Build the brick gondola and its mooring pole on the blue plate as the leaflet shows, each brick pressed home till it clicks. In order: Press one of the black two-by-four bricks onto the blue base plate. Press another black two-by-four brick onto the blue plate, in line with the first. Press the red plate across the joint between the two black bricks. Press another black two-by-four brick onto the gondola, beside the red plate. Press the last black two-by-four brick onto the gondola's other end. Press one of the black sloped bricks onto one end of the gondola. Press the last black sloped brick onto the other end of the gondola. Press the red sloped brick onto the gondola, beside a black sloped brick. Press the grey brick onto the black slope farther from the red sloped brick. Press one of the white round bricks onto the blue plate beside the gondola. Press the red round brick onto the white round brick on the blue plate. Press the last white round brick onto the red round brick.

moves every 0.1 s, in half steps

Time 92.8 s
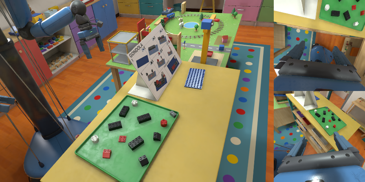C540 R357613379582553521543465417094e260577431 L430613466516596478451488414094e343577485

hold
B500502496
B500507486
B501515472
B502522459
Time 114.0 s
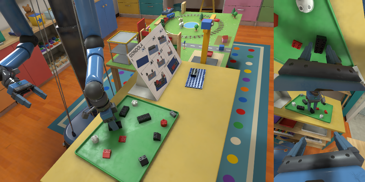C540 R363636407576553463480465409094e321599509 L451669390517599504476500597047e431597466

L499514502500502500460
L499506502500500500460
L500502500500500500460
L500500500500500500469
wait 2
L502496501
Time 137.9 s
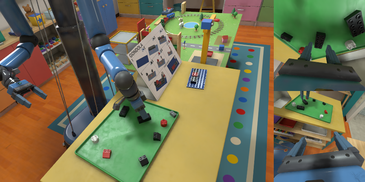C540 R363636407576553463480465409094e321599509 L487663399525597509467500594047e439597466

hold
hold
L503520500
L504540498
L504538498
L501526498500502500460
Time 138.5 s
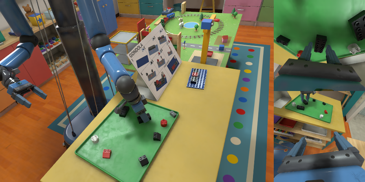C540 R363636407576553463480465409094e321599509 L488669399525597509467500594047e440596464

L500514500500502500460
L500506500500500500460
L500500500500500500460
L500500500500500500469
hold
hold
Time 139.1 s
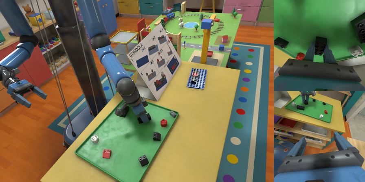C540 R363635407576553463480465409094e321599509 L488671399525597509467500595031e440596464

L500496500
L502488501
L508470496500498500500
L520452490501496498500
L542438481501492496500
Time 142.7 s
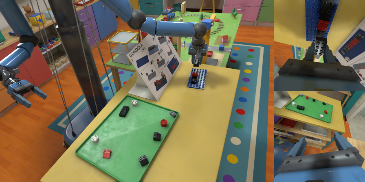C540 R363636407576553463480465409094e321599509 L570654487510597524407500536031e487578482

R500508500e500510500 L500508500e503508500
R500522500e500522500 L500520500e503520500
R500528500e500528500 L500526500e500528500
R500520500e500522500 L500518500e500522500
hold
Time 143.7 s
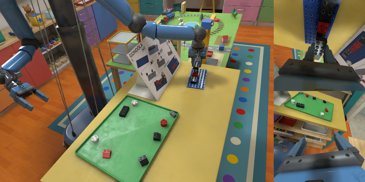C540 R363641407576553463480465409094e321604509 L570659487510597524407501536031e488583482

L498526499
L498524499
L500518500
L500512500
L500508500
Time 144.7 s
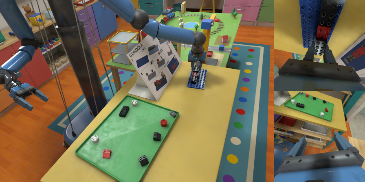C540 R362641408576553463480465409094e321604509 L570666486510596524407500536031e492579481

hold
hold
L494514501500500503500
L500504500500500500513
L500502500
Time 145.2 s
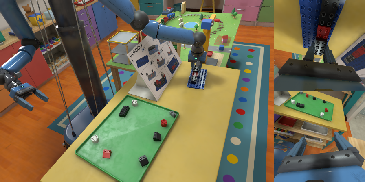C540 R363641407576553463480465409094e321604509 L570666486510597524407500536031e491580481

hold
hold
hold
hold
L500494500
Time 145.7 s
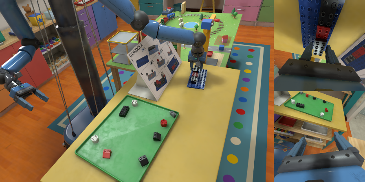C540 R363641407576553463480465409094e321604509 L570666486510597524407500536044e491580481

L502474501
L503450500
L510422497495500496500
L515404494489498494504
L516396492487498490500
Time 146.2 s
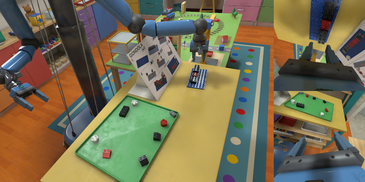C540 R363641407576553463480465409094e321604509 L573647485513597519407505535044e486584483

L514396491487500488500
L510396490486502485500
L503396490485502484500
L492396487482500484500
L482398481481500486500
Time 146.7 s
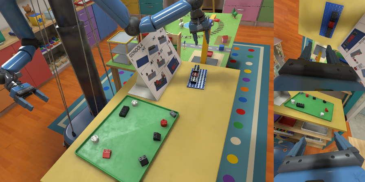C540 R363641407576553463480465409094e321604509 L573618482528596505409525534048e482587485

L466406472480502487500
L453416463478502486500
L437436453478500486500
L427456443478500489500
L421476436480500493500
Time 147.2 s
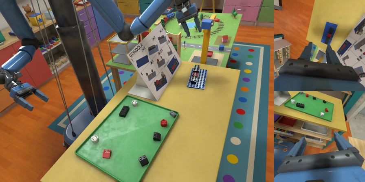C540 R363641407576553463480465409094e321604509 L557600470540591486414542528048e472594485

L417492433484500495500
L418504429486500499500
L419514427488500503500
L420522430491500506500
L420528433492500507500
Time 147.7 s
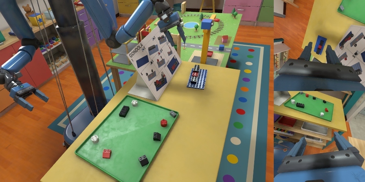C540 R363641407576553463480465409094e321604509 L534602451539589476413544523048e454601482

L422532434494500508500
L422534434494500511500
L421536436496500512500
L421540439498500513500
L423542440499502514500
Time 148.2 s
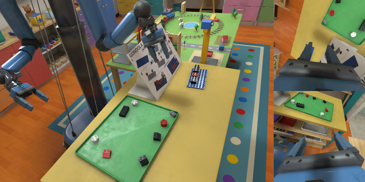C540 R363641407576553463480465409094e321604509 L512613433530592474409536521048e440604483

L421544441502502517500
L420548443504502521500
L421550446506502522500
L420552450506502522500
L419554455509504522500
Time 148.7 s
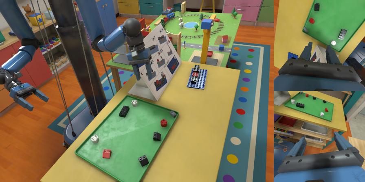C540 R363641407576553463480465409094e321604509 L490627418511597479404517524048e434605483

L420558460509506522500
L422562464506506519500
L423568473505506516500
L426574485503508512500
L432580497501508508500
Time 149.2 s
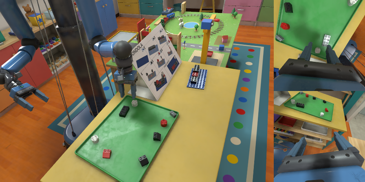C540 R363641407576553463480465409094e321604509 L469646411496599485405501531048e431605485

L442582504499508504500
L460568507498506503500
L477552508497504500500
L491536506
L498524503
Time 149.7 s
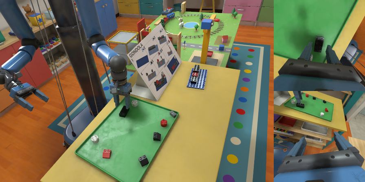C540 R363641407576553463480465409094e321604509 L461661413494599484406500534048e427605492

L500512500
L500504500
hold
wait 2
L501520498
L502540497
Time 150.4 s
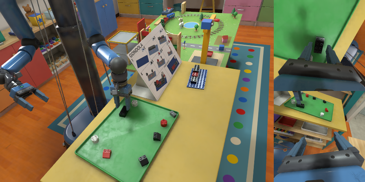C540 R363641407576553463480465409094e321604509 L461664412494599484406500534048e427605492

L503538500
L502526501500500500460
L500514500500500500460
L500504500500500500460
hold
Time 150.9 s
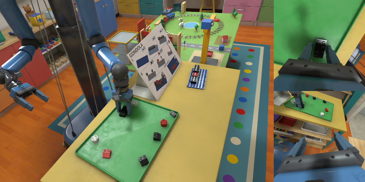C540 R363641407576553463480465409094e321604509 L461671412494599484406500535043e427605491

L499500502500500500460
L499500502500500500469
L500500500
L500496500
L501490498
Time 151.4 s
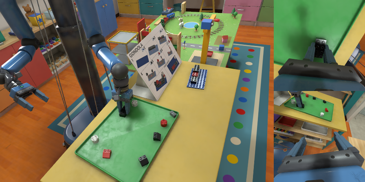C540 R363641407576553463480465409094e321604509 L461671412494599484406500535031e427605492

L504472495
L510450490498500499500
L521430476495500496500
L532416464495500494500
L539412457493498492500
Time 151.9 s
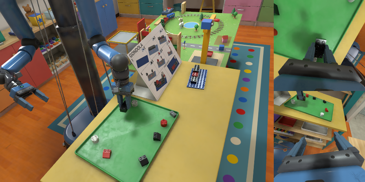C540 R363641407576553463480465409094e321604509 L466655407497598481406503535031e429605488

L543416452493498492500
L548420449490500493500
L552422447490500490500
L555426449491498488500
L561428451495498486500
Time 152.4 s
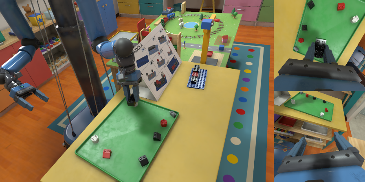C540 R363641407576553463480465409094e321604509 L479633393505596473407514533031e438603474

L568432456500498487500
L572436461506498489500
L578442469509498492500
L586446479510498493500
L592458494508498496500
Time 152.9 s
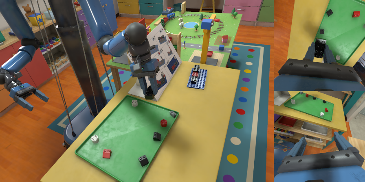C540 R363641407576553463480465409094e321604509 L500616383515597478408521532031e452595455

L597472507504500498500
L598488523
L595500536501500498500
L590512547502500501500
L581522555501500506500
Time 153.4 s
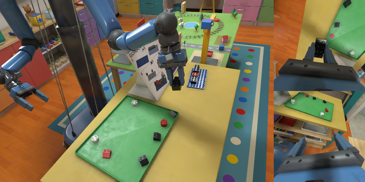C540 R363641407576553463480465409094e321604509 L527614391515597481408520533031e466589453

L573530562501502508500
L567534567500502510500
L561538573500500510500
L555540576501500508500
L549542579501502508500
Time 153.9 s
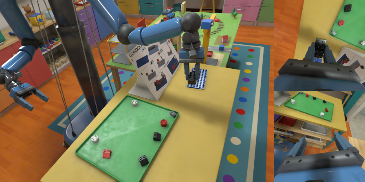C540 R363641407576553463480465409094e321604509 L545624410505598481407511534031e476586461

L543544579501502506500
L539546582501500506500
L532548584501500506500
L529550584501500506500
L525552586502500504500
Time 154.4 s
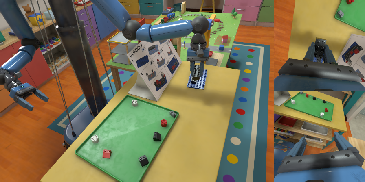C540 R363641407576553463480465409094e321604509 L555636430499598482406506535031e482586470

L523552587502502504500
L517554588
L515554586503500502500
L511556583502500504500
L508548563502500504500
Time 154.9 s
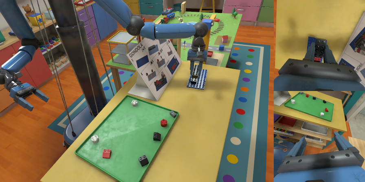C540 R363641407576553463480465409094e321604509 L560653457494598483407501536031e486584480

L505538541
L500524520
L498514506
L500508500
hold
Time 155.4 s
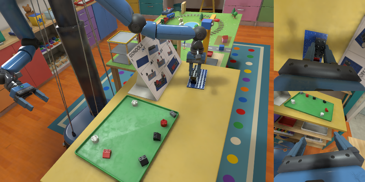C540 R363641407576553463480465409094e321604509 L561659462494598484407500536031e488583482

hold
L500500500
hold
hold
L500508500500502500500
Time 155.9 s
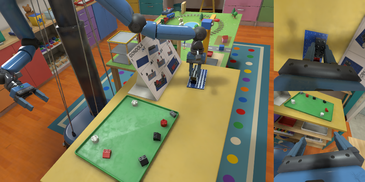C540 R363641407576553463480465409094e321604509 L561660462494598484407500536031e488583482

L502518501
L502520501
L500516500
L500512500
L500508500
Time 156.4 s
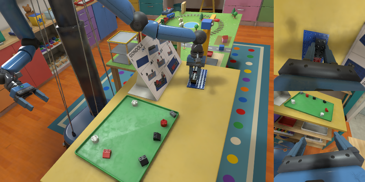C540 R363641407576553463480465409094e321604509 L561665462493598484407500536031e490581481

L499508502502500501500
L497514500
L494520501
L492526501500500503500
L490528503
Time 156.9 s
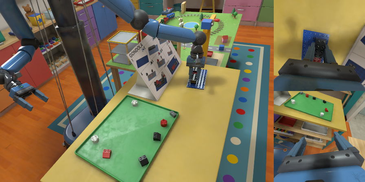C540 R362641408576553463480465409094e321604509 L561666462493599484407500536031e492579481

hold
hold
L496512499502500501500
L498504499500500500513
L500502500
hold
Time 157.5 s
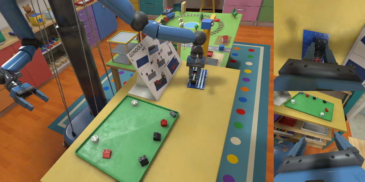C540 R363641407576553463480465409094e321604509 L561666462494599484407500536039e490580481

hold
L498492499
L500472497500502500500
L500454493500506497500
L506442479498518493500
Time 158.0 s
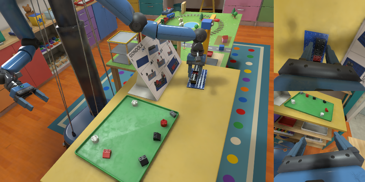C540 R363641407576553463480465409094e321604509 L561660462494599484408501538044e488582481

L506440462497528488497
L507444448496532485500
L504452441496534485500
L504456431496534485500
L501464426495534486500
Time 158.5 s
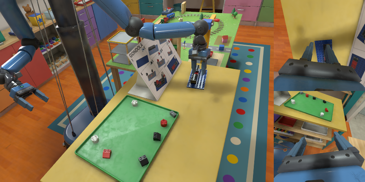C540 R363641407576553463480465409094e321604509 L563646447503598482424514564041e484585476

L496468422497534488500
L493470422498534489500
L490474420498534489500
L485478419498534489500
L481482418500534487500
